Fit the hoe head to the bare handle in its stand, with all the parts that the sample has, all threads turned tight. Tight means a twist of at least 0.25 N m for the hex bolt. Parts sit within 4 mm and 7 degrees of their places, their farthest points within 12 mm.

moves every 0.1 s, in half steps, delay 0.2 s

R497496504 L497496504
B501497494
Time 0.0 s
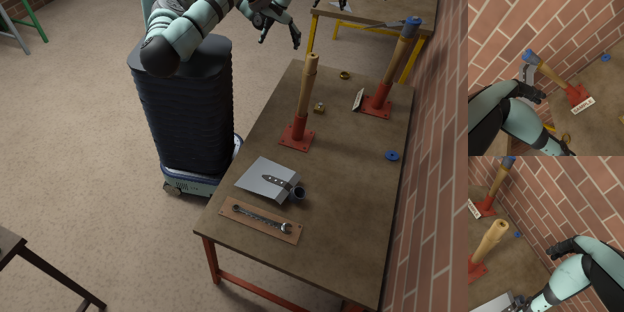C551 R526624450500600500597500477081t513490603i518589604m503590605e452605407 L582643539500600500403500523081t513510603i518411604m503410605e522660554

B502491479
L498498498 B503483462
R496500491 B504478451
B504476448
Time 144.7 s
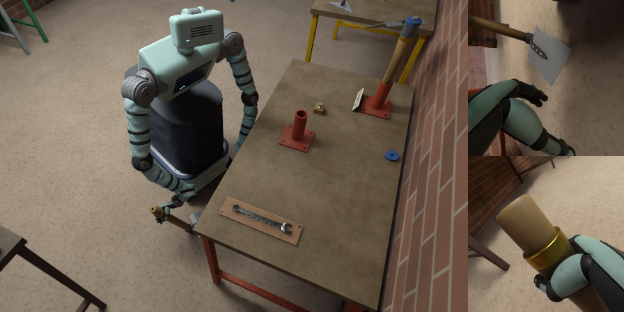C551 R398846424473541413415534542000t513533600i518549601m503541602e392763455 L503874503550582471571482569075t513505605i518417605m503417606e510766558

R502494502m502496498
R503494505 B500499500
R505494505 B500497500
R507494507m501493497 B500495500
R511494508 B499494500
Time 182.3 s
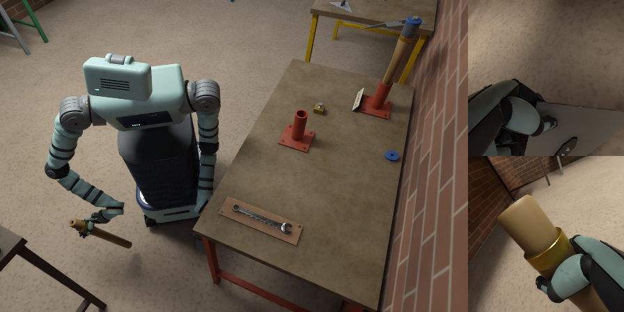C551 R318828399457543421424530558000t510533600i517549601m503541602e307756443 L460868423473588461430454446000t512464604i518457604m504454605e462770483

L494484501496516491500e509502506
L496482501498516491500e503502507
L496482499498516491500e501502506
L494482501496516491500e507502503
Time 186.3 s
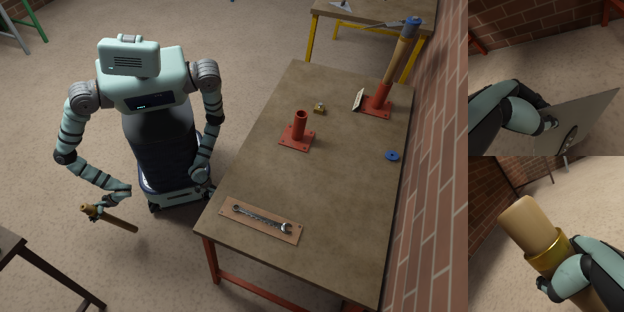C551 R325828422466543417418530549000t510532600i517548601m503541602e310757466 L463854460487591461402482490000t513465604i517457604m504457603e466769536

B489501506
B497500506
B497499515
Rt503526487i500490497m501493496 B494498526
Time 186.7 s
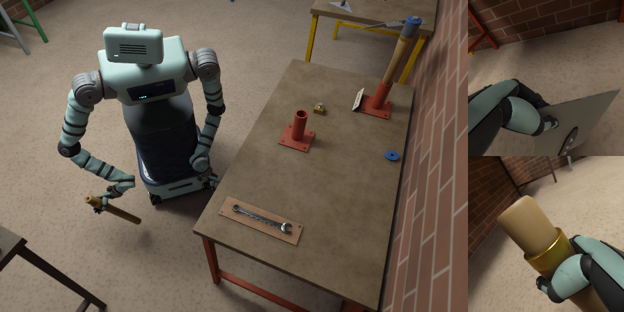C551 R327828429469543415416529546000t510532600i517548601m503541602e311757470 L464854472489591461402482487000t513465604i517457604m504457603e468769543

B491498537
B488497546
B485496555
B483496562
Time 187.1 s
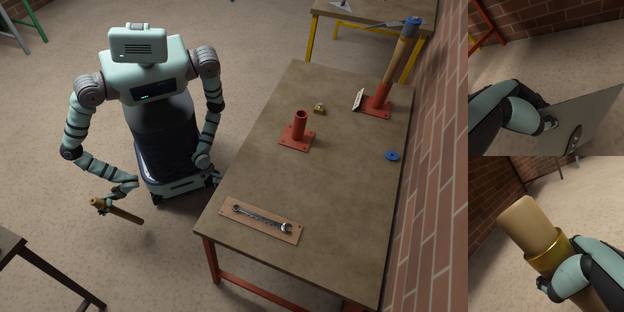C551 R337828426477543413412529538000t510533600i518548601m504541601e317756465 L469854481492591460404482478000t513465604i517457604m504457604e466769555

B482496568
B481495573
B481494576
B481494576
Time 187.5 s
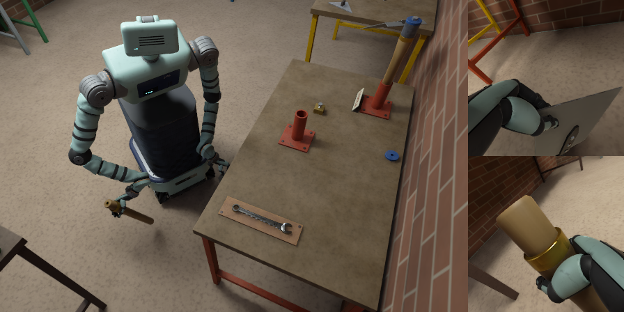C551 R358828423494543410407529520000t510533600i518548601m504541601e332756457 L476854504500591459410482459000t513465604i517457604m504457604e458769576

B480495576
Rt504526487i499491497 B480495574
L500490502 B482495570
B483496565
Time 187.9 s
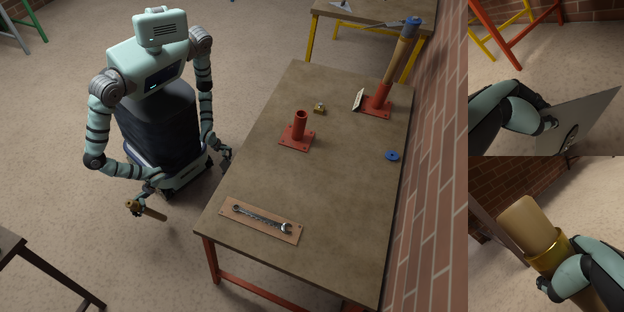C551 R383828426516543411404529498000t510533600i518548601m504541601e349757453 L479854532510591461422482439000t513465604i517457604m504457604e444769598

B485496558
B487497550
B489497542
B492498532
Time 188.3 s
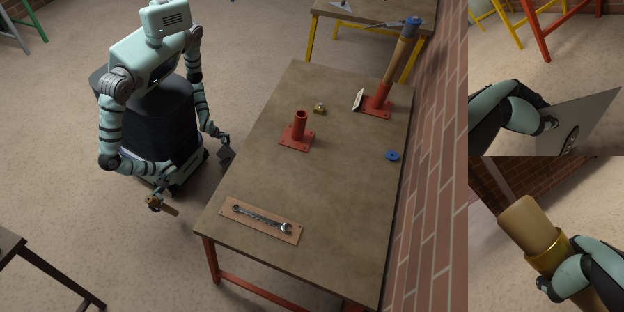C551 R402828432532543416407529479000t510533600i518548601m504541601e363756452 L476854554517591463436482426000t513465604i517457604m504457604e430769612

Lt506464477i498522486m500511493 B495499521
R500494502500500500500 B497500510
R500494502
hold
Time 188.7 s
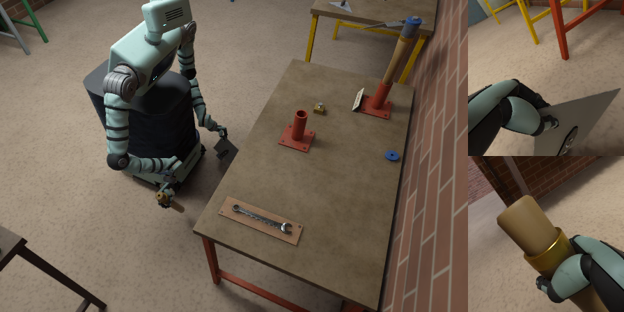C551 R410828436540543419409529471000t510533600i518548601m504541601e369757453 L473854565521591465442482420000t513465604i518457604m504457603e424769617

hold
hold
R502494502500496498500 L500490502
R504494503498492498500 L502488502500502500500
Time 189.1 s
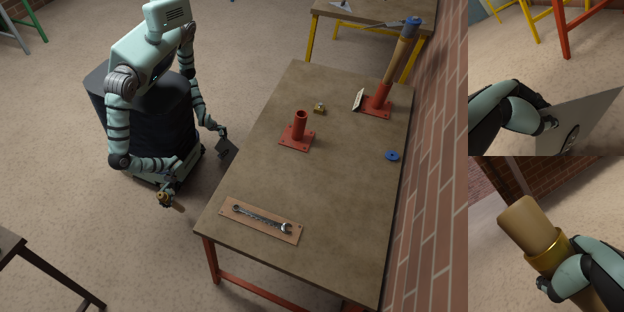C551 R410828436540542419409529471000t510533600i518548601m504541601e369757453 L473854565521591465442482420000t513465604i518457604m504456604e424769617

R508494502500488498500 L504484503500504500500
R512492502500484498500 L504482503500506500500
R513492505500482498500t505526487i500490497 L506478503500508500500
R515490505498480498500 L507474503498510500500e497496514
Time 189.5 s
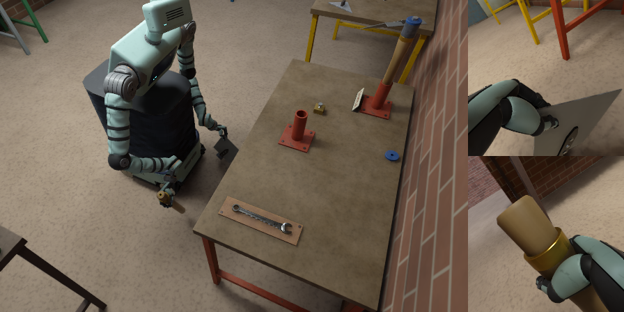C551 R412828436546540421412530464000t510533600i518548601m504541601e370756451 L474853565520591465441482421000t513465604i518457604m504456603e425769618

R520488504499476496500 L509470504498512500500e495496515
R522486504499470496500 L511468504500514500500e497496518
R526484505497468495500 L513464507500516500500e494496519
R526482503497468495500 L517460507498518498500e494494521
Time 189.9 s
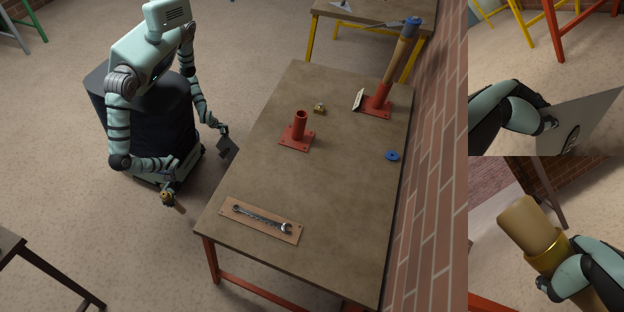C551 R417827437560537430420531448000t511532600i519548601m504540601e371754448 L476849565516591463434482427000t513465604i518457604m504456603e424768622

R526480503498468498500 L517458505498518498500e503494525
R524478503498468498500 L517456505500520500500
R524474503497468495500 L521452506500522500500
R524472503497470495500 L523450507498524500500
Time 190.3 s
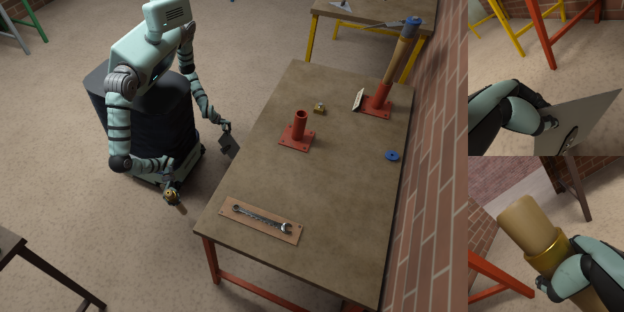C551 R424824438577533446437532429000t511532600i519548601m504541601e374750443 L479842566511591461425482436000t513465604i518457604m504456603e424766628

R526468503496470497500 L521448506498524500500
R528466503496468497500 L523444507500526500500t506464476m500511494
R526462503497468495500 L523442507500528498500e547478542
R526458501497468495500 L525440507498528498500e553474543
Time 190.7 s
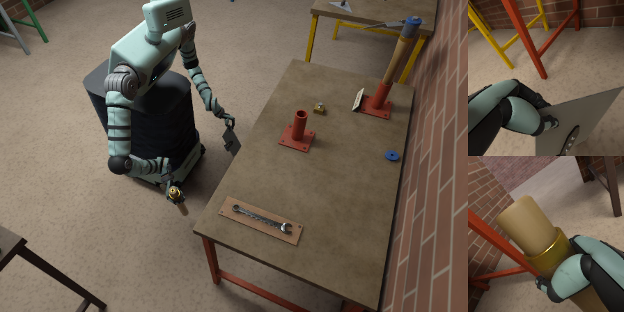C551 R430818440589528465457530415000t511533600i519548601m504541601e377744438 L484833567504591460414482452000t513465604i518457604m504456603e430763637

R526456501496468497500 L525436507498528500500e555470541
R526454503496468497500 L525434507500528500500
R526450501496468497500 L527434507500530500500
R526448501497468495500 L527432507498532500500
